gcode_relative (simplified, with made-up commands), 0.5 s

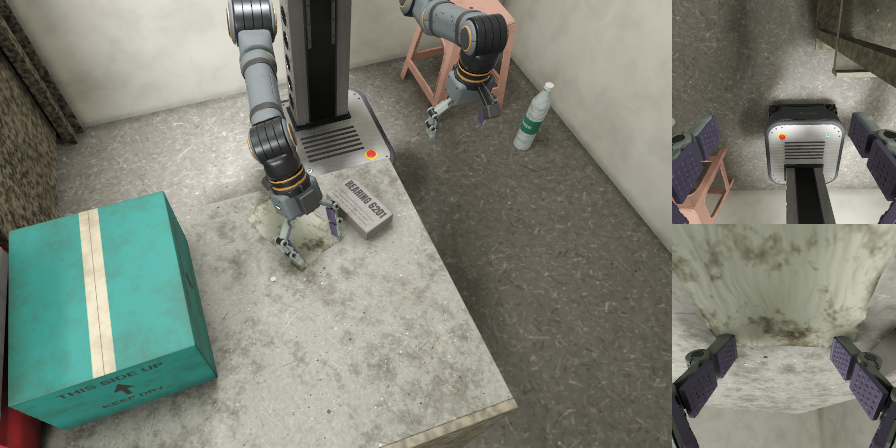R 759 -264 789, 45 19 -88, -39 92 0, 93. L 596 96 829, 0 0 -100, 0 -100 0, 106. Camera 1212 -388 1590, -52 18 -84, 32 95 1

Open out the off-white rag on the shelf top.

T1 G91 G1 X0.7 Y-0.2 Z12.4 A0.0 B0.0 C0.0 S91.9
T2 G91 G1 X0.0 Y0.1 Z0.0
